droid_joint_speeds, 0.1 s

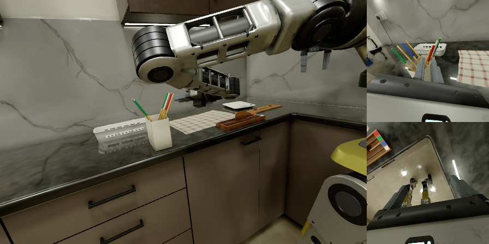R joints 100 54 -86 107 -81 100 -126, 420 -235 1097, 0 0 -100, 0 -100 0, 110. L joints 44 83 -78 138 -18 -99 84, 397 425 1048, 73 66 -16, 55 -72 -43, 15. Torso joints 463. Camera -257 542 1139, 95 -18 -27, -21 -97 -11

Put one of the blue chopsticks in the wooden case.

[0.00, -0.01, 0.00, -0.01, 0.00, 0.00, 0.00, 0.00, 0.05, -0.03, 0.08, -0.26, 0.11, 0.17, 0.01, 0.86, 0.000]
